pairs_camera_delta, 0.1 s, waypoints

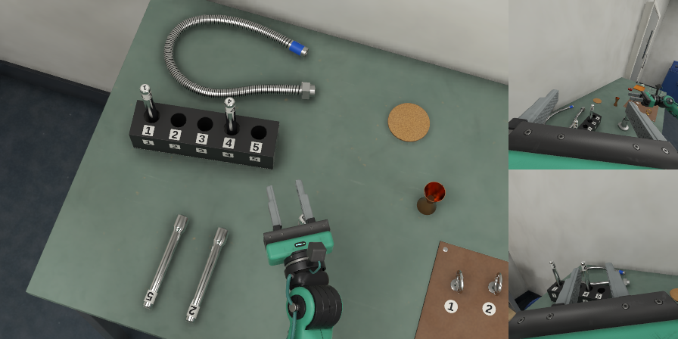R 54 37 1467, -22 -91 37, 98 -21 6, 40. L -430 -144 1330, 95 -27 17, 31 90 -31, 110. Camera 1675, -1 -35 -94

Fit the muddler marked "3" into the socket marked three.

R: position x=+25 y=+39 z=-3 rotation rx=+0.9 ry=+0.3 rz=+2.3 | L: position x=-1 y=+0 z=+0 rotation rx=+0.0 ry=+0.0 rz=+0.0
